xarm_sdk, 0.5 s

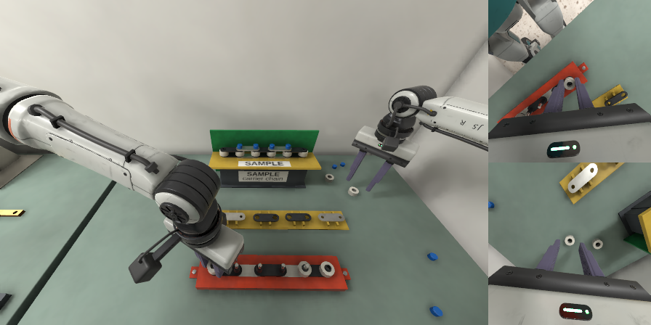R 566 -312 58, 0 0 -100, 64 77 0, 48. L 284 90 51, 0 0 -100, 41 91 0, 27. Base. Camera 153 9 484, 73 8 -68, 11 -99 0
right.set_servo_cartesian([566.5, -312.5, 58.2, -179.9, 0.1, 140.5])
right.set_gripper_position(322)
left.set_servo_cartesian([283.5, 90.3, 50.9, 180.0, -0.1, 155.7])
left.set_gripper_position(178)
base.move(0.0, 0.0, 0.0)

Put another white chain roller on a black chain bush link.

right.set_servo_cartesian([566.5, -312.4, 58.1, -179.9, 0.1, 140.5])
left.set_servo_cartesian([283.4, 90.3, 39.3, 180.0, 0.0, 155.8])
left.set_gripper_position(94)
